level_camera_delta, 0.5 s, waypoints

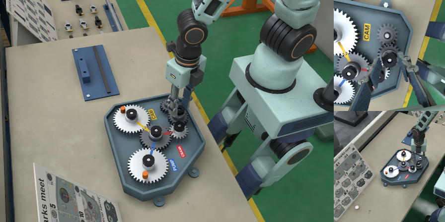R 89 727 652, 0 100 0, 71 0 70, 40. Base. Camera 828, 5 75 65, 100 -7 0

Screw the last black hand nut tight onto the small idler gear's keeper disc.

R500500500500500500478
